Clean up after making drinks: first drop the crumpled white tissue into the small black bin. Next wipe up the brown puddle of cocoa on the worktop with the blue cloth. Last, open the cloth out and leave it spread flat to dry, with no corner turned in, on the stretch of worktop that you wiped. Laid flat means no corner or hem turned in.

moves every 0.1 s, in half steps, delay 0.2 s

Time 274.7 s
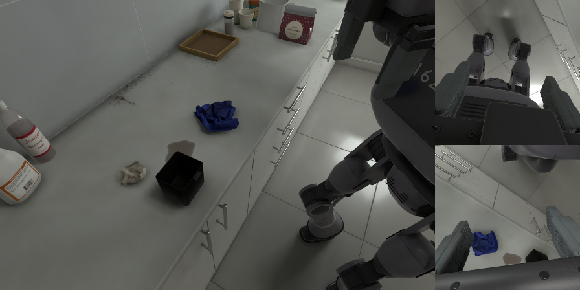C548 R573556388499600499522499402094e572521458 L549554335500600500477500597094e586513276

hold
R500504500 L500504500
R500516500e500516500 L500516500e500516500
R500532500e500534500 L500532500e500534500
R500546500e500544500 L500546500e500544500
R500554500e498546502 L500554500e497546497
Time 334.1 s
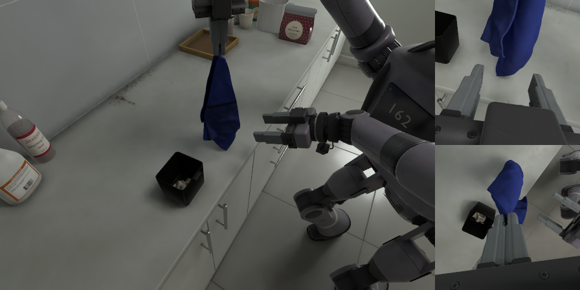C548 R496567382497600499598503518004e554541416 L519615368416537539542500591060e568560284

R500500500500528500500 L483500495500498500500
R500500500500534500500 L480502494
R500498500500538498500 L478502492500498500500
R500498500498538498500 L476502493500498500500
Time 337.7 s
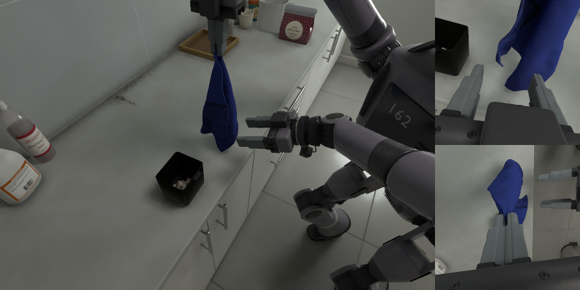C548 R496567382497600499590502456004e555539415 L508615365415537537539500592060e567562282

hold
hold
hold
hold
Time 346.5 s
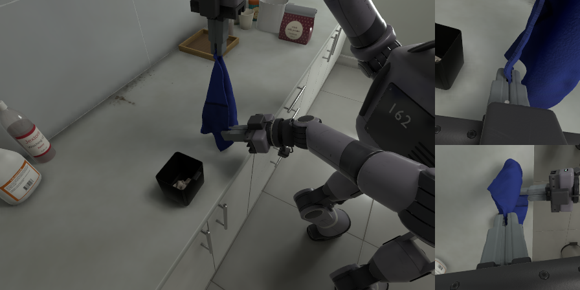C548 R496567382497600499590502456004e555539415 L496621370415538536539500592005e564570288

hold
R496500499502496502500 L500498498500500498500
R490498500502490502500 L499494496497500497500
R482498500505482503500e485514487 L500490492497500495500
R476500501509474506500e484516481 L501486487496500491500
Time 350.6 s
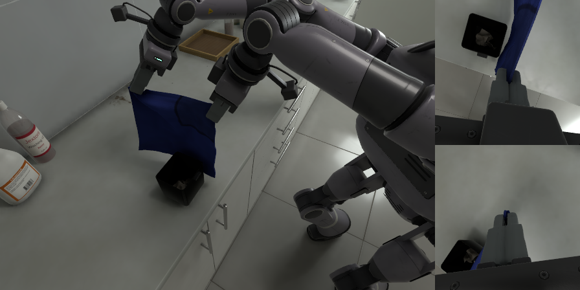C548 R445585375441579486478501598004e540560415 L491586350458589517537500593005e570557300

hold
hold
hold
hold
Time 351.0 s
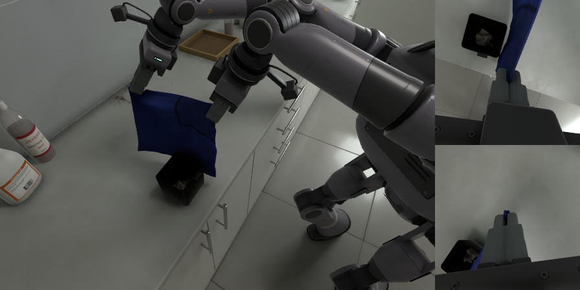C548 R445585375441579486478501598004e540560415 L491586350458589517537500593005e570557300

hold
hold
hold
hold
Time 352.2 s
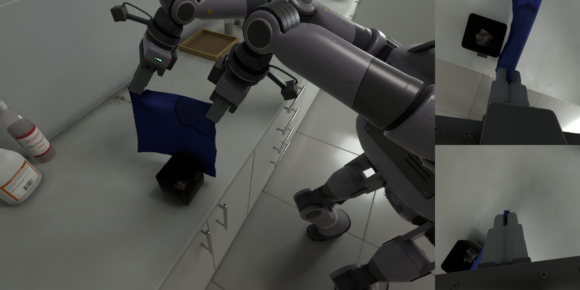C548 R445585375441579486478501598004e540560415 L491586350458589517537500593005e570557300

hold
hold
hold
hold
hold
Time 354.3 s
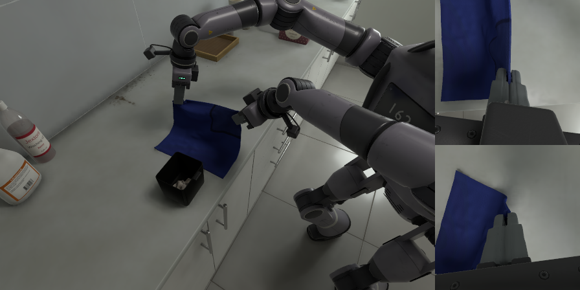C548 R463620407477597498491500600004e541568437 L506618381450572548569500573005e567563292

R526560554503508483500e503526524 L534556552512514510500e488534523
R526556554503508485500e502534528 L531552551512512510500e483552514
R523548552501508487500 L529544549512510510500e484558510
R524540548501508487500 L528536547512510510500
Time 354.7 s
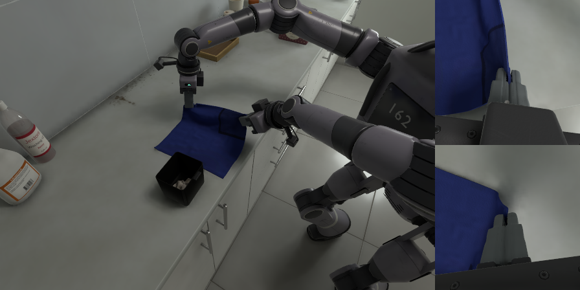C548 R468634418490599500497500600004e541573442 L511631392449564558575500566005e565568298

R521530543502506489500 L525526540512508508500
R516522536501506494500 L521518532509506506500
R512514528501504496500 L518512525507506505500
R506510519502504498500 L514508517
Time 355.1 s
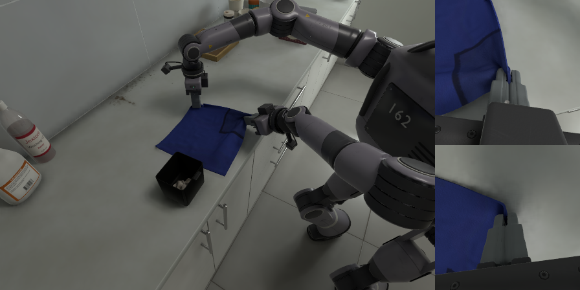C548 R473642427498600500500500600004e543578447 L515638401448556565579501562005e562580301

R502506510 L510504508504502501500
hold
hold
hold
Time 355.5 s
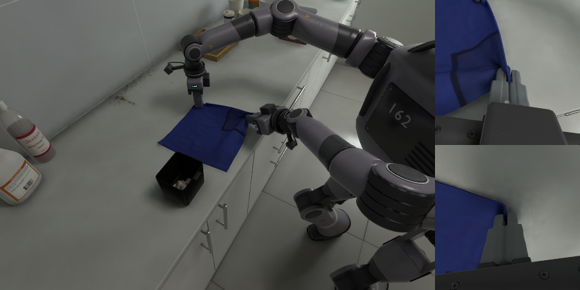C548 R474643430499600500502500600004e544579449 L517640404448553567579501561005e562586302

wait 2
Le497520486
Le494544483
Re500500500 L504498499e495556478
Le498556482
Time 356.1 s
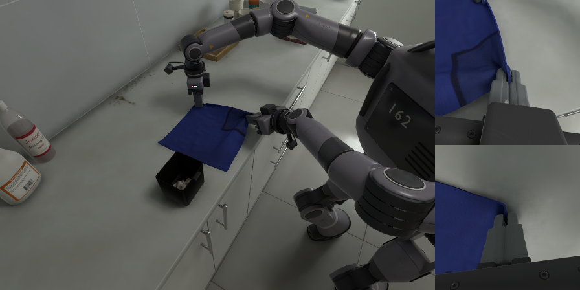C548 R474644430499600500502500600004e544579449 L517640404448553567579501561005e561588301

Le501558485
L502500502e503546493
R498498502502500500522 L498502502502502500528e502524500
L498502502
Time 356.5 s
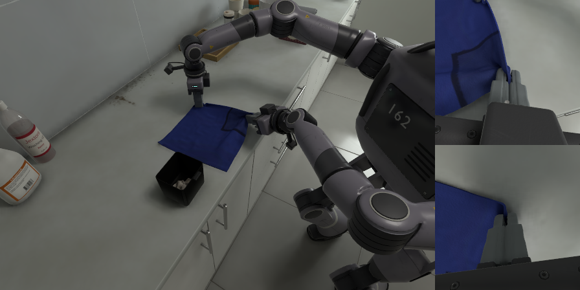C548 R474643430499600500502500600004e544580449 L517640404449553567580500560005e561599298

R500500502500502500500
hold
hold
hold
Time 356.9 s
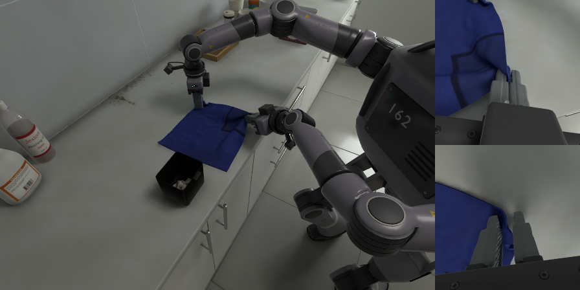C548 R474643430499600500502500600026e543579449 L517641405449553568580500560008e561602298

hold
R499502504 L503498503
R497504513 L506496509
R493506526 L509492514
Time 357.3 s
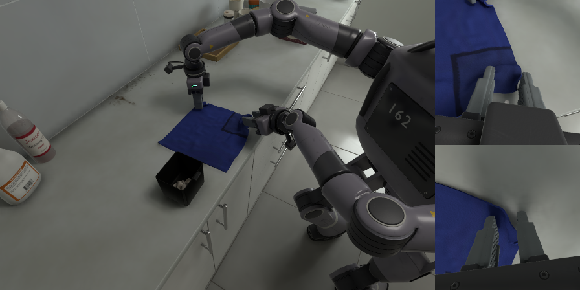C548 R474643430499600500502500600026e544579449 L517640405449553568580500560033e561602298

R491506537 L510488518
R490496539 L513480514
R490484539 L518470506
R492466528 L525452491
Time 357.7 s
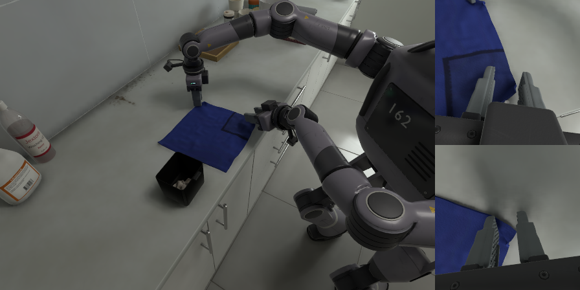C548 R473644436499600500502500600026e543581450 L519638408449553568580500560033e561602300

R494450518500500500505 L531440475498498500505
R491448496501498504500 L528438451498496498500
R488458472500498508508 L522444428497494497509
R485468450500496510500 L513452407497490495500
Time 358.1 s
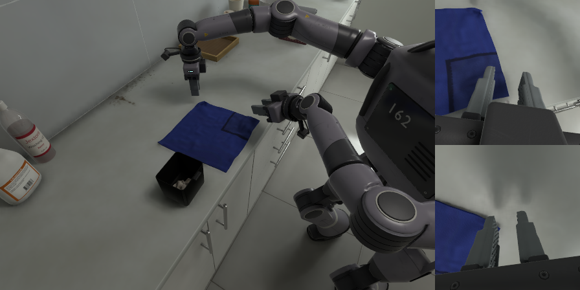C548 R471636442499600500502500600026e543580449 L525628405449553567580500560033e561596297

R483476438501496512512 L510458394495488495505
R484480434499496513500 L509462388493488495500
R484480432499496513503 L508462386494488493504
R484480432499496515500 L508464386494486493500
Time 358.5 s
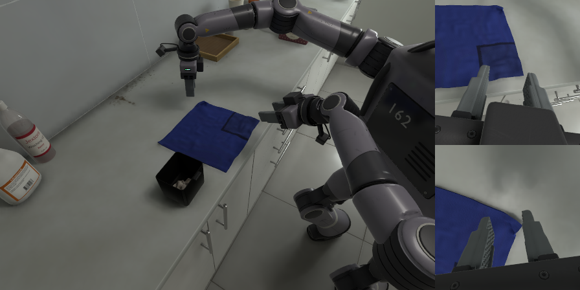C548 R468630431491600500499500600038e543576447 L528617384445557562575500566046e561588281

R484480432499496515504 L507464386492486493504
R484480434499494513500e495482475 L507464386492486493500
R484480432499494513500 L508462384494486493500
R484480432499496513500 L508464386495488495500
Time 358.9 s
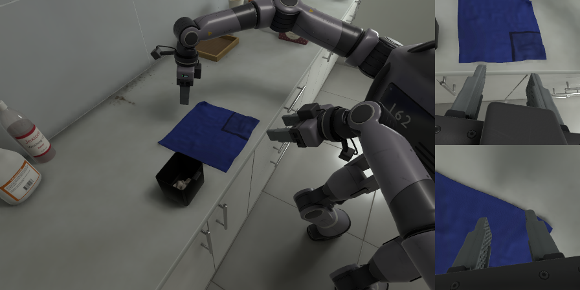C548 R464625416481598499496500600045e542573443 L529609360442562554568499574054e567580261

R484480434499496513500 L507464390493488495500
R486484446498496511500 L505470409495490495500
R492488461498498509503 L504478434497492495503
R496494480 L503488465
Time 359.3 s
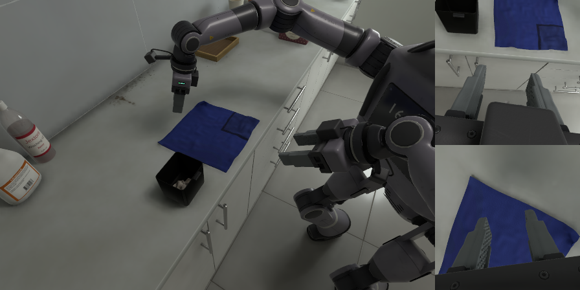C548 R461621402472596497493500600045e540570437 L531601336440566546561500580054e579576243

R499498494 L499496486498498498500
hold
hold
hold
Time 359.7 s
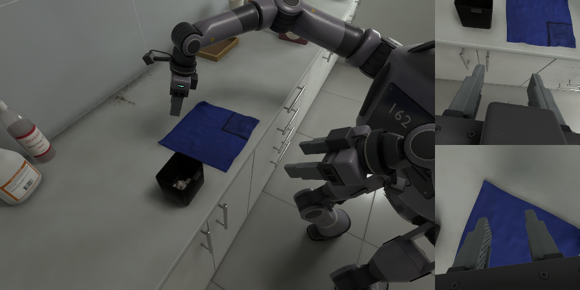C548 R460620398470595497492501600047e540569435 L532599329440567544558499581057e585575238

R500500500
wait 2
R497512495501496504497
R493526487499494506495
R489544478500490508500
R486556470499486513500
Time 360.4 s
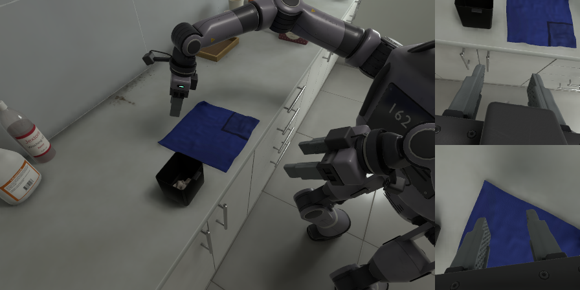C548 R460620397469595497491501600048e540569435 L532599330440567543558500581057e584575238

R487562470499488513500
R489558476500492510500
R492552483499494506500
R494542489
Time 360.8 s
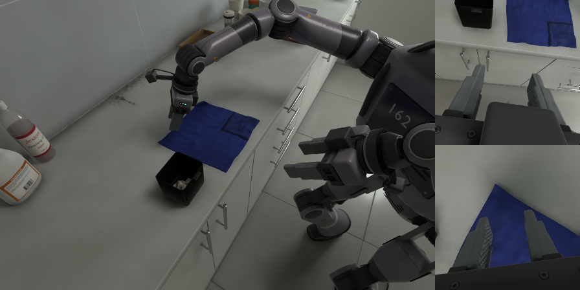C548 R457631392462592493483500599043e538574435 L532599330440567543558500581057e584575238

R497530497
R497520497
L502500500
R500502498
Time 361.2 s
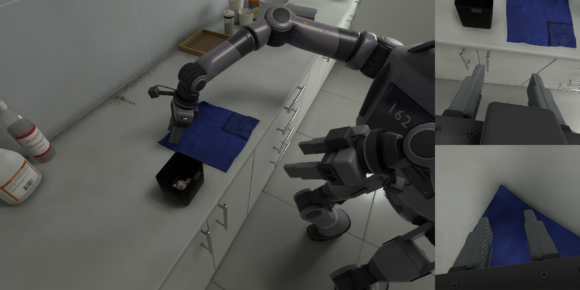C548 R455641389460591492481500598043e537579433 L532599330440567543558500581057e584575238

L500500500
R500500500
hold
R500506500
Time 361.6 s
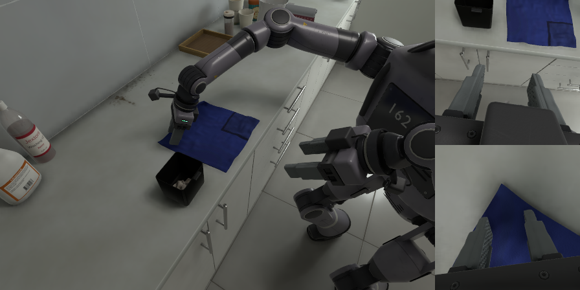C548 R455642389460591492481500598043e537579433 L532599329440567543558500581057e585575238

R500510500
R500512500
R500512500
R500512500
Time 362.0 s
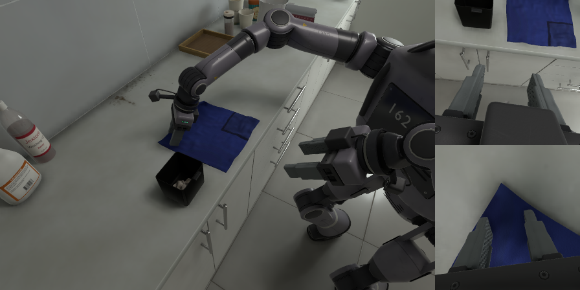C548 R455643389460591492481500598043e536580433 L532599330440567543558500581057e584575238

R500512502
R500500500
hold
hold
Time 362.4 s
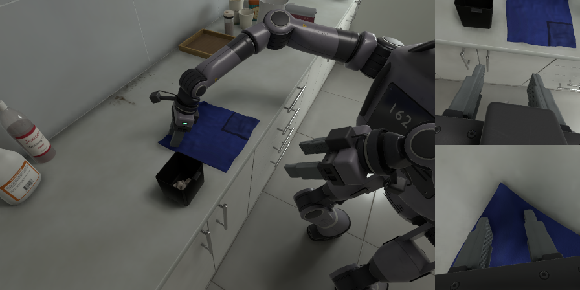C548 R455644389459591492481500598043e536580433 L532599330440567543558500581057e584575238

hold
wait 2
R491502498
R483502495
R480502492
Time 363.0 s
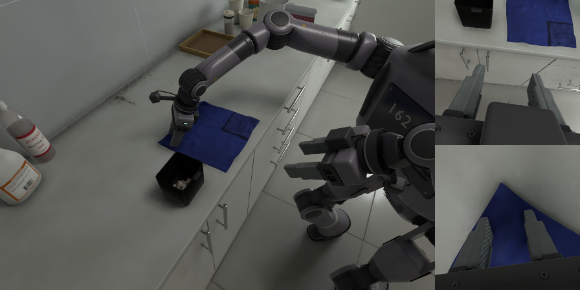C548 R455644389460591492481500598043e536580433 L532599330440567543558500581057e584575238

R478502492
R478502492
R478502492
R478502492
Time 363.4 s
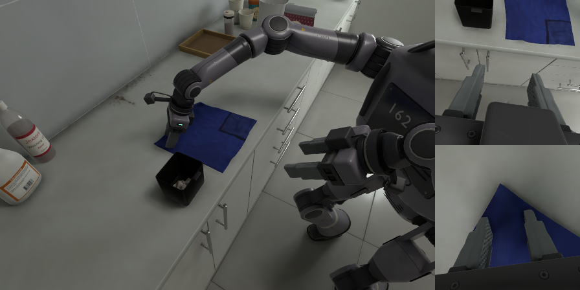C548 R451644388460591492481500598043e535582428 L532599330440567543558500581057e584575238

R478502494
R487500497
R496492499
R503466503
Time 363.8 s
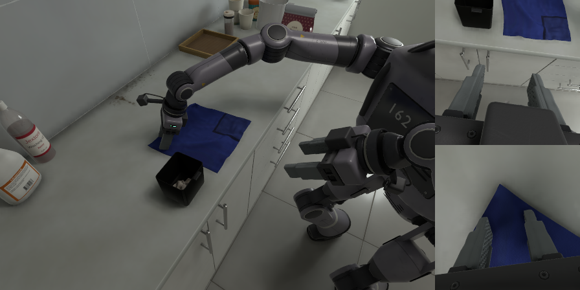C548 R447644386460591492480500598043e533585422 L532599330440567543558500581057e584575238

R506442509
R506456507
R503486503
hold
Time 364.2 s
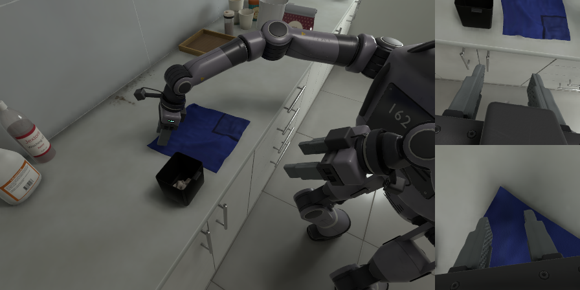C548 R447638387460591492480500598043e534582423 L532599330440567543558500581057e584575238

hold
R513500514503500493485
R529502531503500485470
R552504552505500474500
